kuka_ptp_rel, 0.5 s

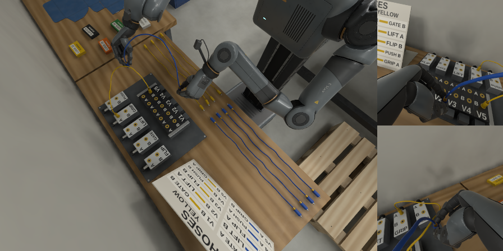R joints 23 76 -24 110 57 -54 96, 645 -333 167, 29 59 -75, 74 -64 -21, 0, tips 16 36 123, 24 58 124, 6 45 64, -14 43 57. L joints 39 19 -55 115 5 -91 123, 544 -85 151, 28 -61 -74, -81 -57 16, 0, tips 17 -35 123, 24 -57 125, 6 -45 63, -14 -43 56. Torso joints 633. Base. Camera 729 240 754, -18 -29 -94, -78 62 -5

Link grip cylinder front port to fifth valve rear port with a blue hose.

R: PTP_REL {A1 24.56, A2 -18.87, A3 -9.79, A4 -31.52, A5 11.33, A6 -5.21, A7 -26.36}
R: GRIP(0.2)
L: PTP_REL {A1 -0.96, A2 1.38, A3 1.07, A4 0.99, A5 0.43, A6 0.60, A7 -0.98}
